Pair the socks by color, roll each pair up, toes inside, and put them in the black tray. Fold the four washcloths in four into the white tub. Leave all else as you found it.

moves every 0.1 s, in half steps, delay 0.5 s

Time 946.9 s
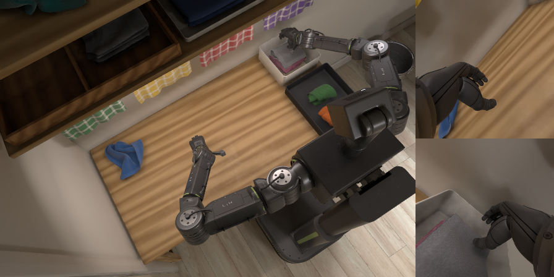C568 R564843513487597521449476583044t512511604i518567606m503568605r489568602l477569592e636778441 L464837375498600507534507406041t512487604i518433605m503433605r489432603l476431592e468762282

hold
R500508498492500497500t500498500i500502500m500502500r500502500l500502500
R500514500489500493500
R500518504485500490500
R499518506485500490500
R497520506483500490500
R498518504485500490500
R500514502489500495500e460502499
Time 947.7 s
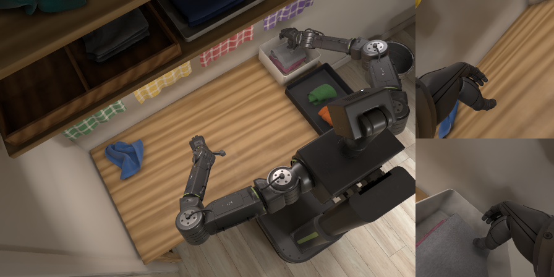C568 R564843513488597520449477583044t512511604i518568606m503568605r489568602l477570592e635778442 L464837375498600507534507406041t512487604i518433605m503433605r489432603l476431592e468762282

R500514500
R502518498
R502524496
R502524496
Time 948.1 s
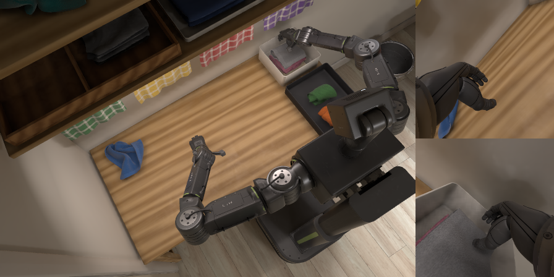C568 R563848514495599509448489585047t512510604i518569606m503570605r489570602l477571592e628777442 L464837375498600507534507406041t512487604i518433605m503433605r489432603l476431592e468762282

R502522498
R502518498
R502514498
hold
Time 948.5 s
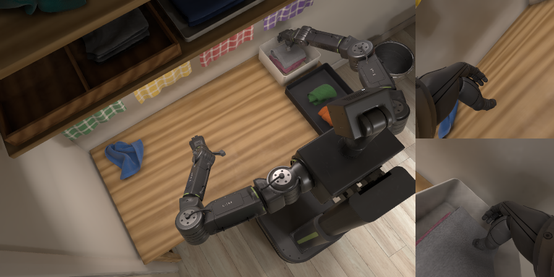C568 R563850514496600505448493585047t512510604i518569606m503570605r489570602l477571592e623777442 L464837375498600507534507406041t512487604i518433605m503433605r489432603l476431592e468762282

R502504496t500502500i500498500m500498500r500498500l500499500
R505502495t501506500r500495500l500494500
R505500493t500503500m500498500r500498500l500499500
R505500493t500504500i500498500r500495500l500496499
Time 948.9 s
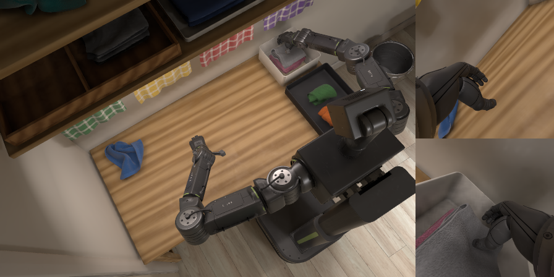C568 R563855514496600506448493585048t512509604i518569606m503570605r489570602l477571592e621780441 L464837375498600507534507406041t512487604i518433605m503433605r489432603l476431592e468762282

R505500493t501514498i500492499m500496499r500496500l500496499
R505500493t500504500i500495500m500495500l500498500
R505498491t500502500i500498500m500498500r500496500l500497500
R505498491t501513498i500493499m500495500r500495500l500495500
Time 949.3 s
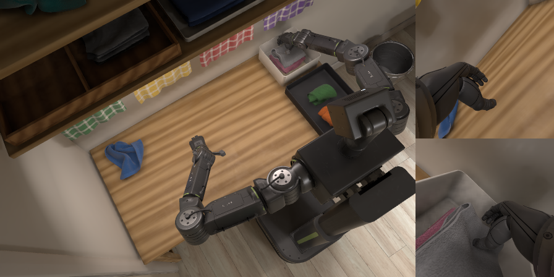C568 R563856514496600505448493585044t513511604i518568606m503568605r489567602l477568592e620781440 L464837375498600507534507406041t512487604i518433605m503433605r489432603l476431592e468762282

R507498491t502526492i500485496m500492498
R507500491t503530488i499483495m500490497r500497500l500496500
R507500493t503523490i499486496m500491498r500495500l500495500
R505500493i500487496m501493498r500495500l500495500
